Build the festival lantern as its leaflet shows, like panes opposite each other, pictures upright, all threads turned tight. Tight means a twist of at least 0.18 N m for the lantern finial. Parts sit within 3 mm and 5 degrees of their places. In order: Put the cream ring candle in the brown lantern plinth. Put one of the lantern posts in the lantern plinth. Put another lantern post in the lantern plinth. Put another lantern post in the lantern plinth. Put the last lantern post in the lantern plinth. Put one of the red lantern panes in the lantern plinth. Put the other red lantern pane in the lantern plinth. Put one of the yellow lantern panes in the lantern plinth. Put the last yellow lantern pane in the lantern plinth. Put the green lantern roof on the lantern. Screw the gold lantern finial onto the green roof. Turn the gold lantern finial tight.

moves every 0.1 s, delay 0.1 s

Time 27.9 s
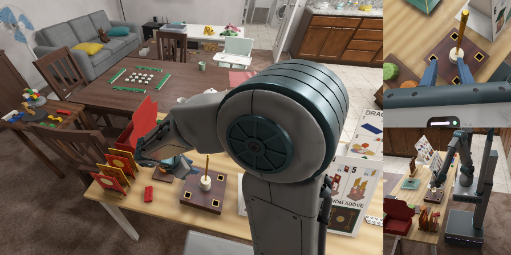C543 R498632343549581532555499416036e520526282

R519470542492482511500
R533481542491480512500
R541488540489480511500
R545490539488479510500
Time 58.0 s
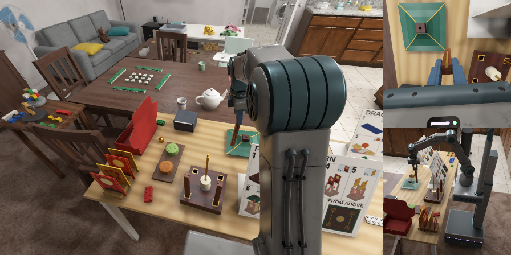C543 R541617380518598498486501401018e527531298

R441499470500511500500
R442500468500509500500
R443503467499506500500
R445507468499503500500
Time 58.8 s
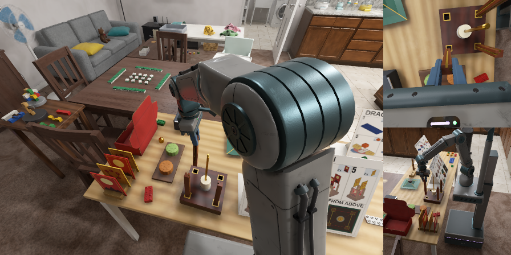C543 R501624358518598495473500404018e518528287

R500509500
hold
hold
R502505500
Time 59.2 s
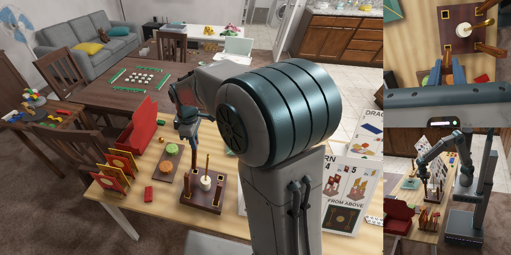C543 R501626358518598495473500404018e518529288

R503510499501501499500
R503512499
R501511499
R501510500
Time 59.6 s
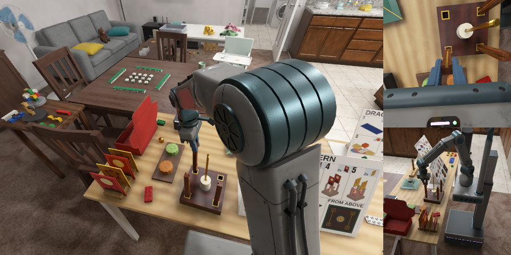C543 R502631358518598496472501404018e517529289

R501510500
R500511500
R500514500
R500519500
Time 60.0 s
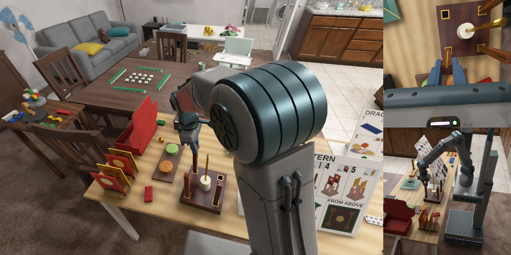C543 R502633358518598496472502404017e516530291

R501522500
R501517500
hold
hold
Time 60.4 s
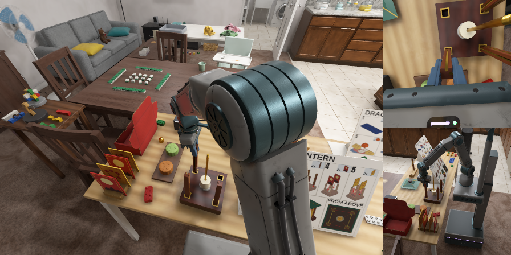C543 R502637358518598496472502404018e515531292

hold
R501504500
R501499500
R501496500
R501493499500500501500
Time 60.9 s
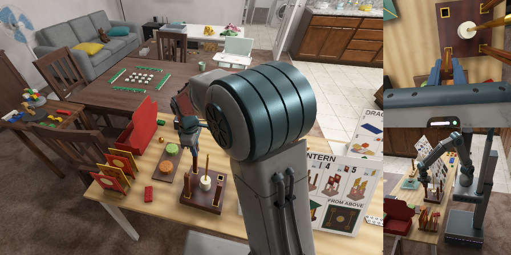C543 R502637358518598496472501404018e515531291

R501494499
hold
hold
hold
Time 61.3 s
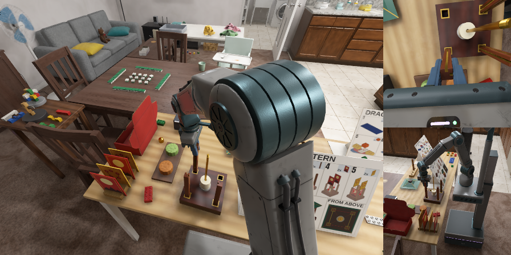C543 R502635357517598496472501404018e516530290

R500503499
R500506499
R500508499
R500508499
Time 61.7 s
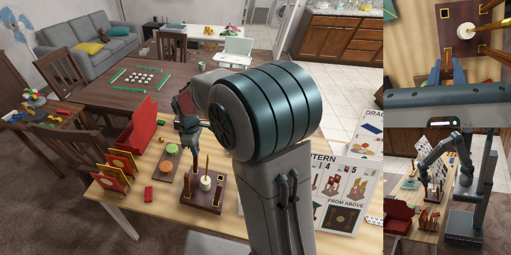C543 R502637357517598496472501404018e515531291

R500510500
R500512500
R500513500
R500513500
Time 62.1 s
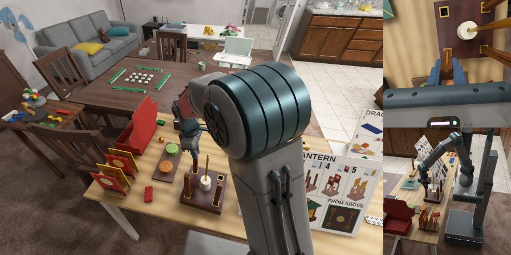C543 R502642357517598496472501404018e514532293

R500508499
hold
hold
hold
R500504500499500500516
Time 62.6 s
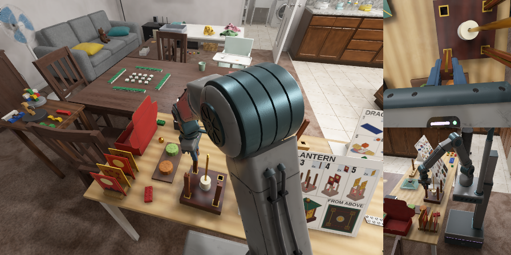C543 R502643357517598496472501404018e513532293

hold
hold
R501500500
hold
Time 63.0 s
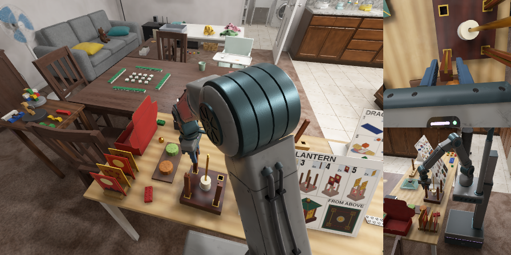C543 R502644357518598495472501404034e513533294

hold
hold
R500487500
R500473500
R501463500
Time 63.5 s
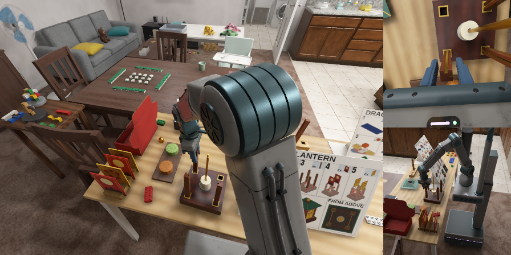C543 R503641357518598495472501404034e515531291

R505463502500499500500
R521467511500495500500
R540474519500491501500
R553481525500488501500
